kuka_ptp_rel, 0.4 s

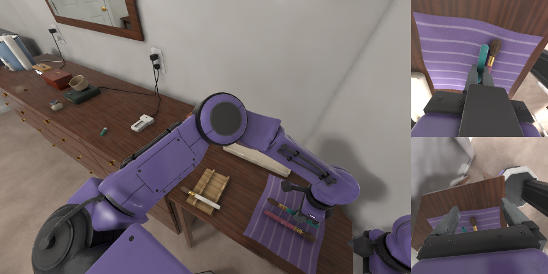R joints 118 63 54 127 -60 -88 -6, 401 -229 86, 0 0 -100, -100 -3 0, 94. L joints 114 -10 51 77 -33 -69 -2, 466 -87 53, -1 2 -100, -100 -2 1, 13. Torso joints 708. Base. Camera 117 46 631, 58 41 -71, 57 -82 0

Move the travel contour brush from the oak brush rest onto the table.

R: PTP_REL {A1 -0.02, A2 0.16, A3 -0.03, A4 0.01, A5 -0.06, A6 0.01, A7 -0.12}
L: PTP_REL {A1 -3.51, A2 -2.51, A3 -2.19, A4 -3.04, A5 -1.41, A6 2.27, A7 -0.95}
L: GRIP(28.4)
